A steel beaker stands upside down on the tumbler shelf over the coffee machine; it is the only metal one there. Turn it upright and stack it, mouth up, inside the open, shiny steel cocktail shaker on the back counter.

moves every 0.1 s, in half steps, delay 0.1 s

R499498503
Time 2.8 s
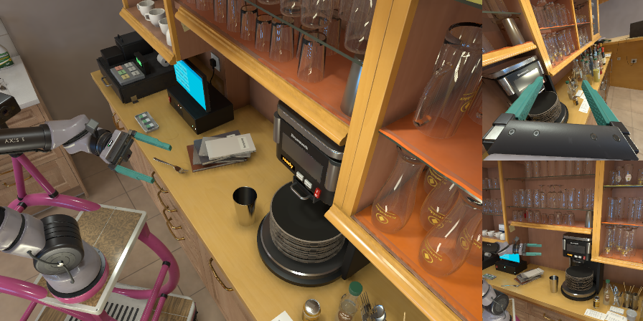C545 R446655406591507460460535415080e315623375

R505498504499498503500
R512500509500496504500
R528502516500494507500
R544502523498490513500
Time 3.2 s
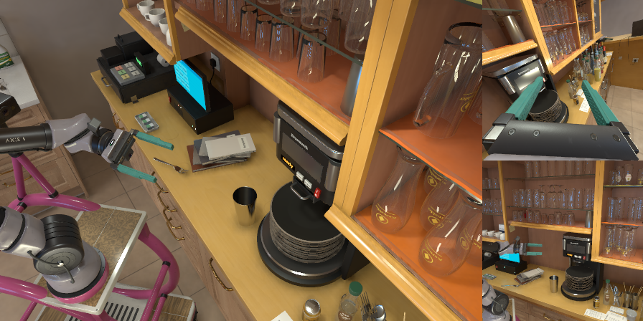C545 R448655407592509462461534414080e316622374

R564500530498484517500
R581498536500480521500
R600496541501474522500
R613490543502468520500
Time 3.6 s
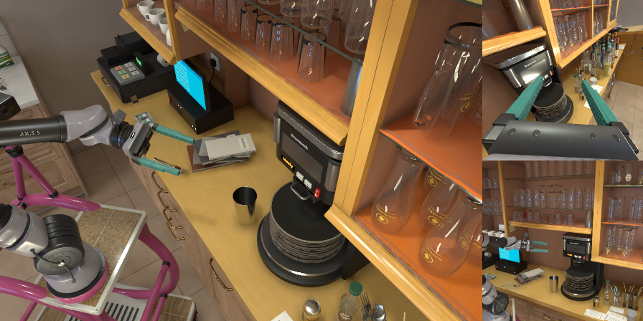C545 R463656414594521473467529410080e325618376

R620482539502466515500
R623472533503464510500
R622462524502464503500
R621452513500464496500
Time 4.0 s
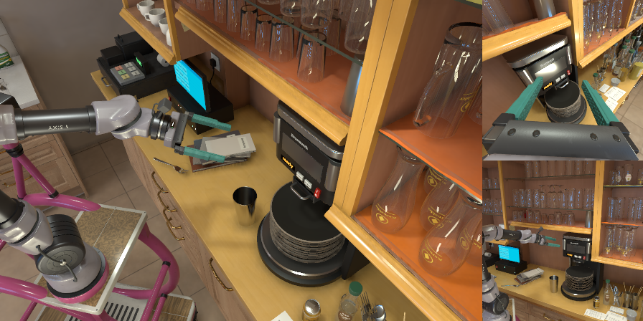C545 R489652421595531496487528405080e341613381

R593456504500470493500
R555470498500482493500
R524478498499490494500
R518482499498494497500
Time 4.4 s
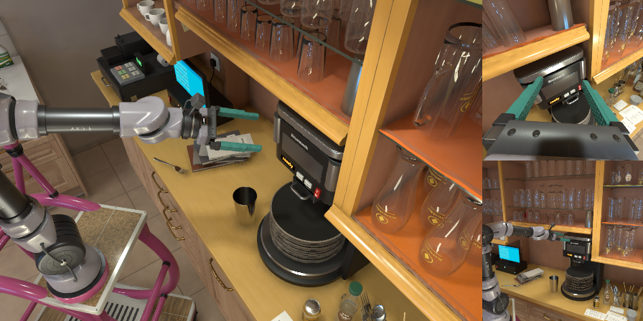C545 R506645421595528513505528404080e353611386

R518482499500494496500
R521484500500494496500
R520484498500494496500e516500500
R519484496500494496500e518500492
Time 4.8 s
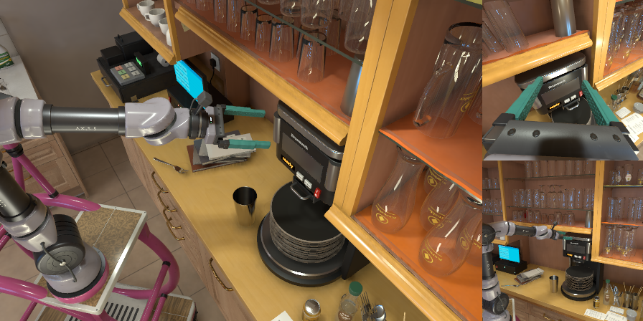C545 R510642420595526517510527404080e356611387

R518484499500494496500e518500487
R518484499500494496500e521502481
R518484499500494496500e523502473
R519482496499494494500e524504465
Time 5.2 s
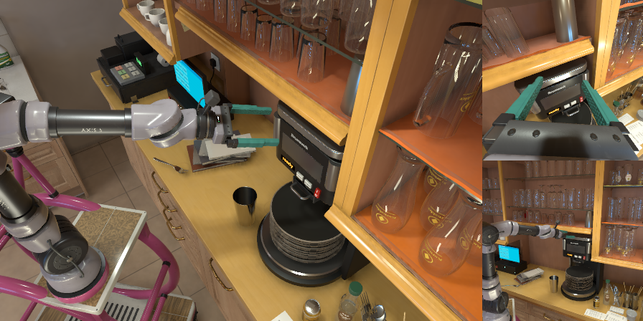C545 R514639420595524521514526405080e360611385

R519482496496494493500e525506460
R519482496498494492500e527506459
R520484495498494492500
R520482495499494494500
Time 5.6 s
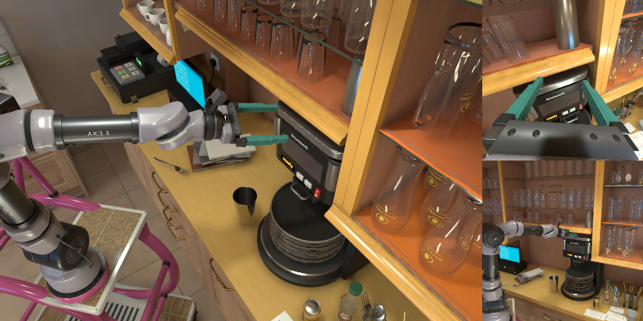C545 R519636418595520524520524405080e365612377

R520482495497494495500
R519482496496494493500
R519484496496494493500
R519482496499494494500
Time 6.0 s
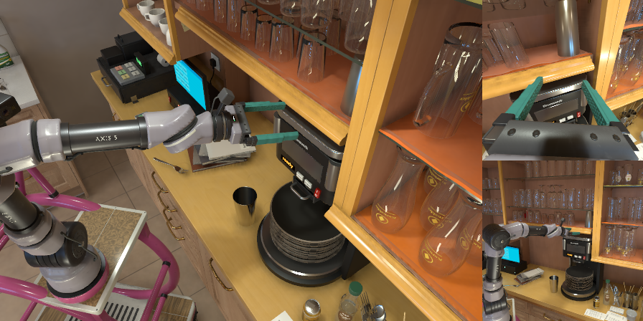C545 R524633417595516528525521405080e370614370

R524474493497490490500
R543456482492484482500
R556448472486482476500
R552452474486484476500
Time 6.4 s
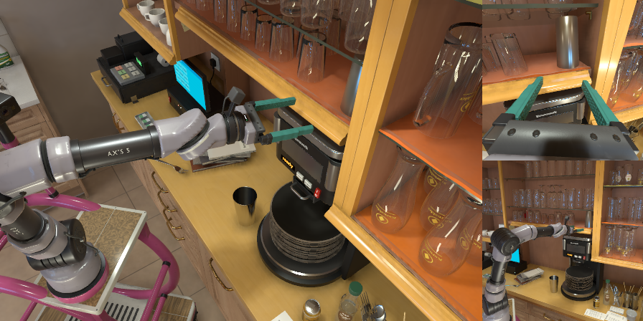C545 R531626414593509536535513407080e379618359

R536462482488486479500
R522474490492492486500
R514484496495496491500
hold
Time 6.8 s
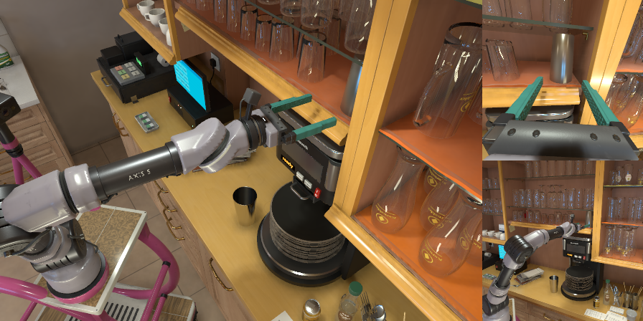C545 R539620410590501543543501410080e391626346

hold
hold
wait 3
R496496505
hold
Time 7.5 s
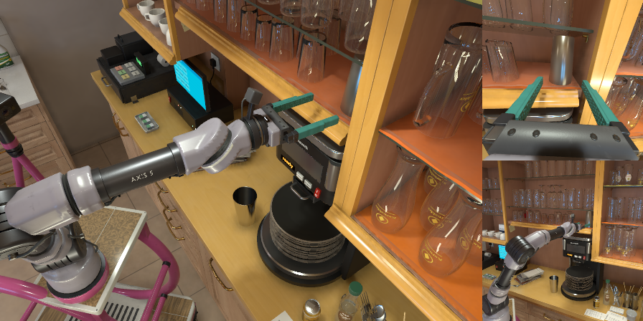C545 R539619410590500543543500410080e392628345

R496496505
hold
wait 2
R505498509
R517500513
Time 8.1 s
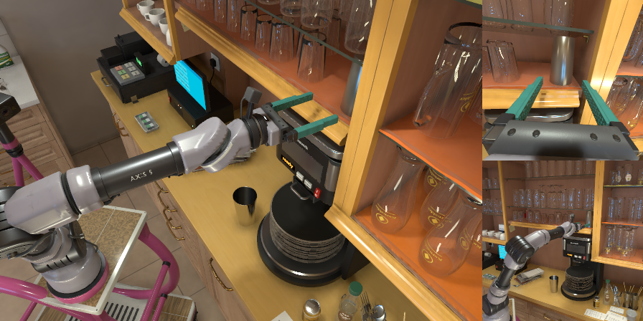C545 R539619410590500543543500410080e392627345

R532502523
R544502528
R555502535497498499500
R558504536
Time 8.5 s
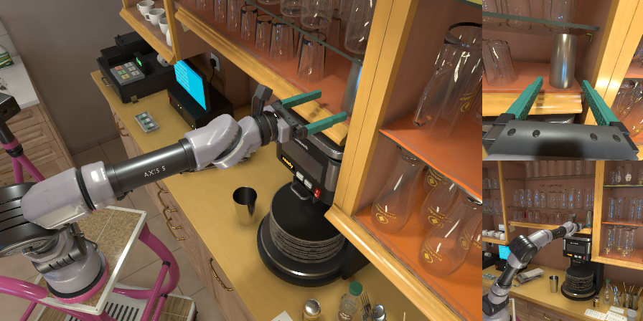C545 R545620414590500543543500410080e399628349

R553506532500500500500
R543508526
R533510520
R523510516
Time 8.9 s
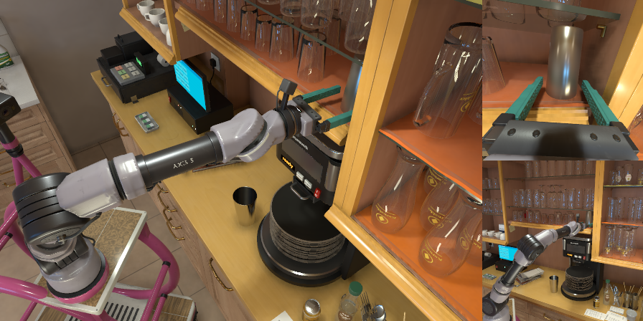C545 R557622419590500544544500410080e410630356

R520510514
R517512513
R513512511
R509510508
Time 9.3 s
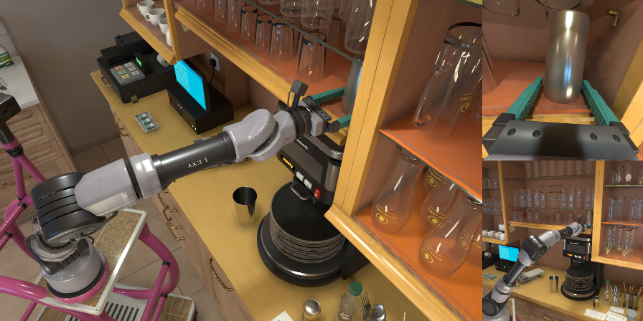C545 R562624422590500544544500410080e415632358

hold
R499500503
hold
R497498502500500500460
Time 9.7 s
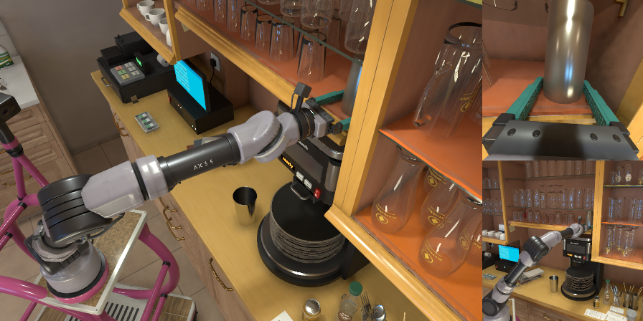C545 R564626423590500544544500410080e417634358

R497498502500500500460
R498498504500500500460
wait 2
R497496502500500500490
R498496501500500500490
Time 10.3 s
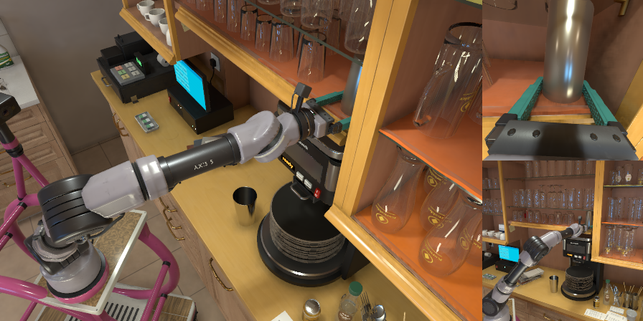C545 R564626423590500544544500410076e417634358

R498496501500500500490
R497496502
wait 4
R494492501
R491490501
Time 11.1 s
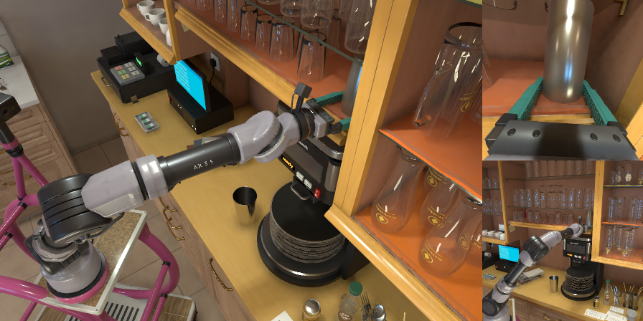C545 R564626423590501544544500410076e417634358

R485490497
R477492492
R463494484
R450496478
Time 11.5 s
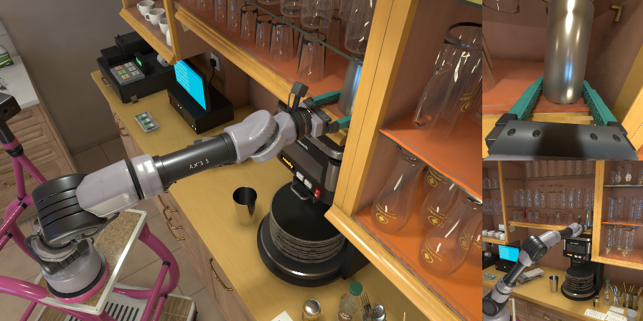C545 R561625422590500544544500410076e415632357

R431496469
R415496461
R399496454500498500500
R390500450503494501500
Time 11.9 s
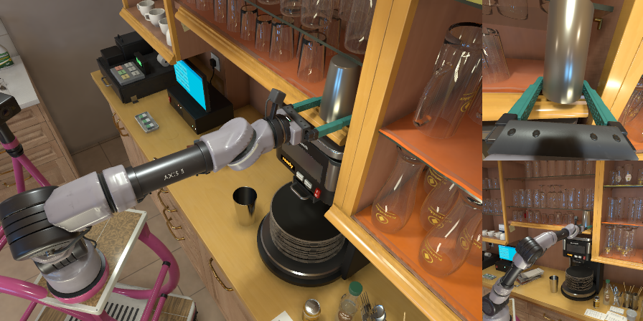C545 R548625415590500544544500410076e403631347

R383506454514486508500
R386514467529476518500
R403530492542472529500e441536430
R422546513551470535500e468540440
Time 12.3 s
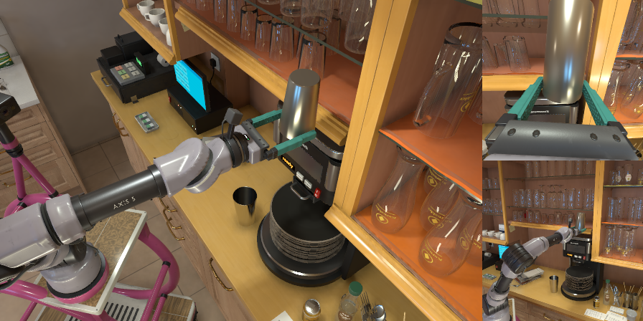C545 R525627406586500551551512415076e384634331

R441556534554470541500e495540452
R456558540554472545500e513536462
R466558545550472550500e519526477
R471556545546474552500e521518488
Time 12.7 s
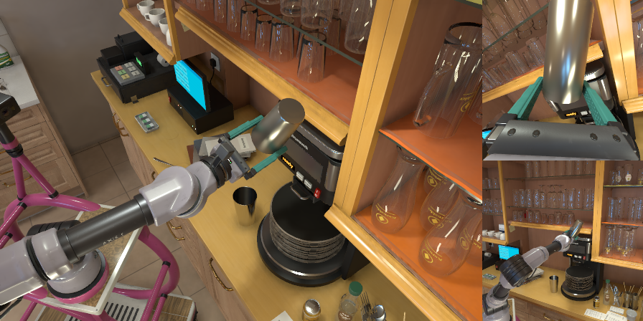C545 R512638411574500568556556439076e381642320

R471554542545476553500e520510495
R472550539543476554500e521508500
R472548539539476556500
R474548538538478557500
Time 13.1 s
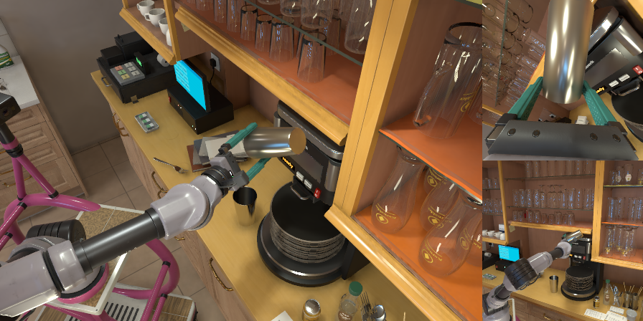C545 R506650419560500580536589473076e385645318

R474548538536480558500
R473550537533480562500
R473550537532480563500
R474550538530480564500
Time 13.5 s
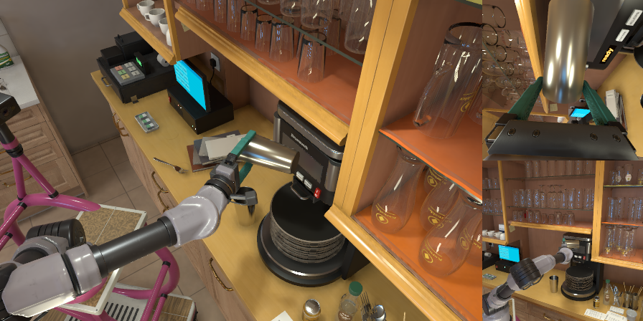C545 R501660426547500588496600502076e390646319

R474550538527482566500e532512502
R473550537524484565500
R471552538522486566500
R472554539523490568500
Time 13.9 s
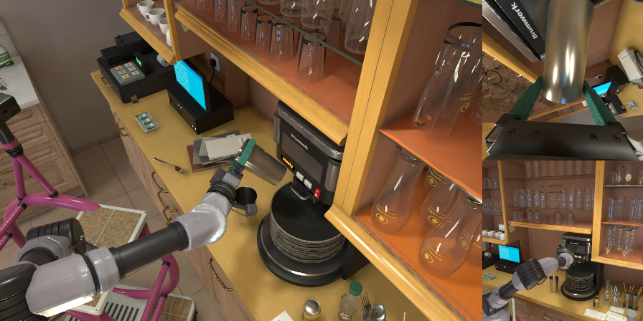C545 R496671433535500594450584519076e396649320

R476558542521494569500
R477564544520496570500
R481570548520500570500
R486574552519500565500
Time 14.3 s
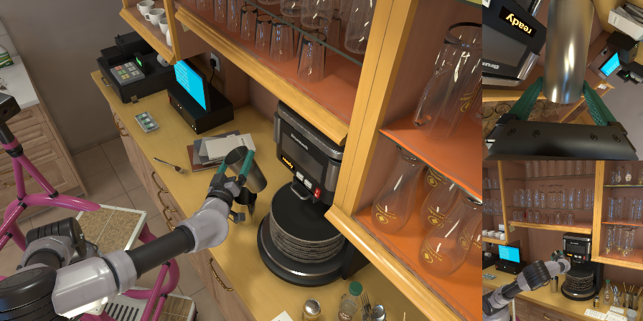C545 R491684442529500596415546526076e404652320

R496574553516500555500
R507572552511500542500
R517560546505500525500
R522548538
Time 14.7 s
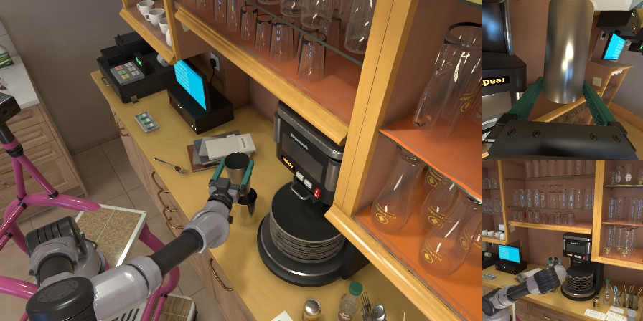C545 R490700452529500596405504529076e417663320

R520532526
R515520517
R507506508
hold
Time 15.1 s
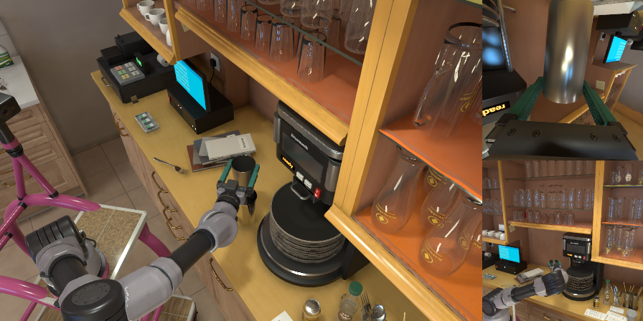C545 R495708458529500596404500529076e426670322

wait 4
R498496501
hold
hold
R499498503
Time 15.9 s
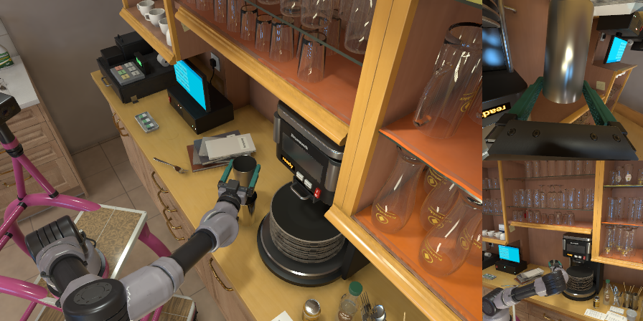C545 R495708458529500596404501529076e427670323

hold
R497504502
R496512500
R494526501
R494542501502500499500
R494556501
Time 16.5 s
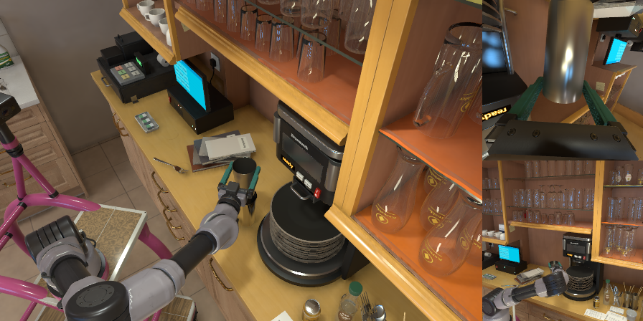C545 R495711457529500596404501529076e428673322

R496564500
R495564503
R498560504
R498552504
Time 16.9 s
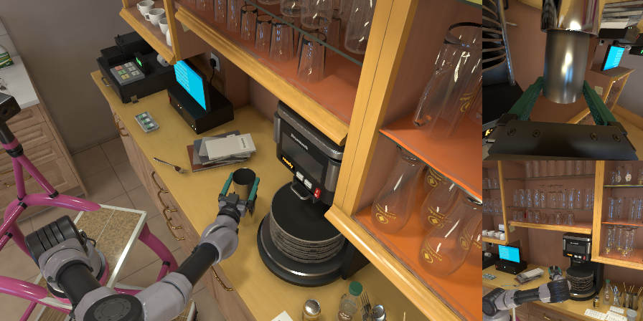C545 R494724457529499596404501529076e432684320

R498546501
R498538501
R498532504
R498526504
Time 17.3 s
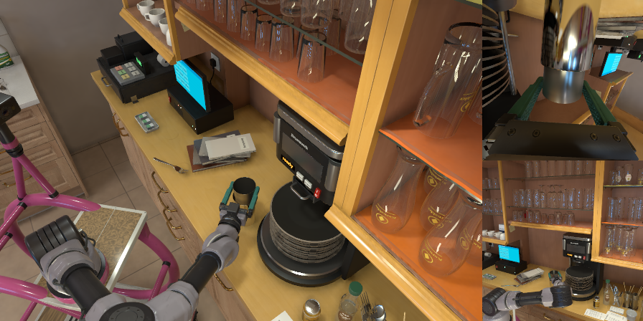C545 R494735457529499596404501529076e435692320

R499520503e506510503
R498514501e504506502
R498512501e503506501
R498508501500502500510
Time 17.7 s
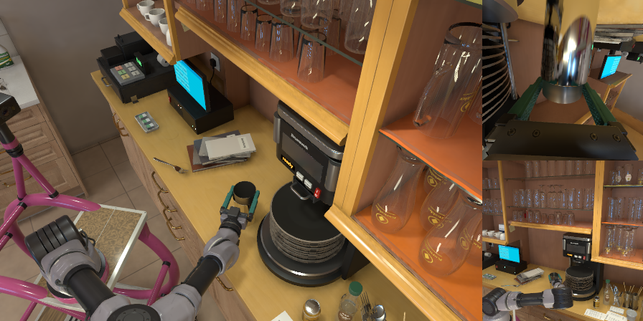C545 R494740457529499596404501529076e437695320

hold
hold
hold
hold
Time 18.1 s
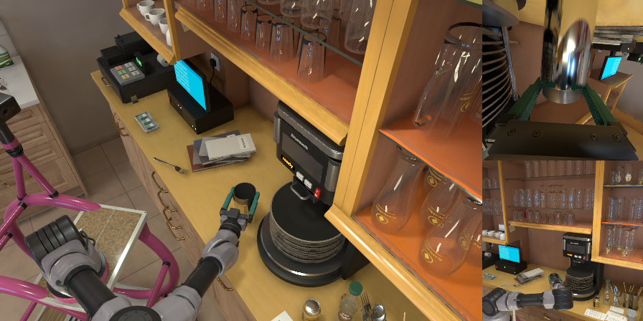C545 R494741457530499595405501530076e437696320

hold
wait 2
R495498496
R494498485
R489496469
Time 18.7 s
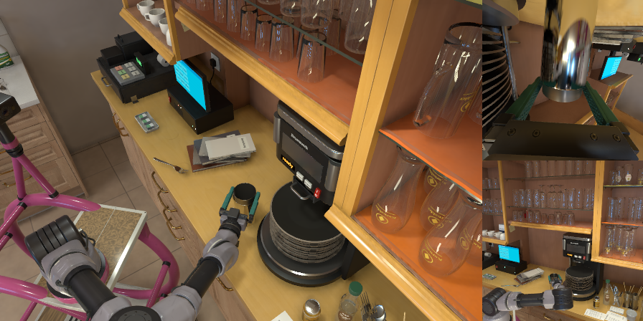C545 R494741457530499595405501530080e437696320

R485490458
R482474448
R480456445
R481440451
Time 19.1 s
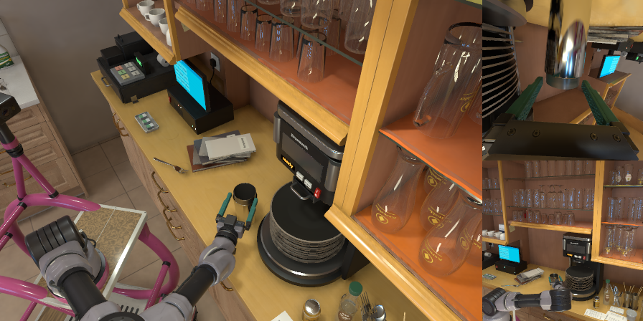C545 R492739448530499595405501530080e430691315

R484434461
R487438470
R490448476
R493464483e474460503
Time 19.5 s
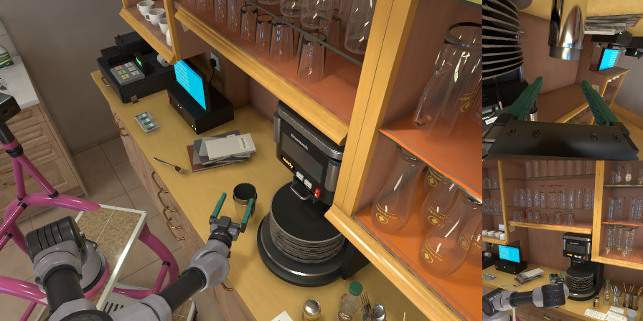C545 R488726439530500595405501530080e418678311

R495476491e484472505
R496488498e492488502
R498494501e497500499
Re500502500
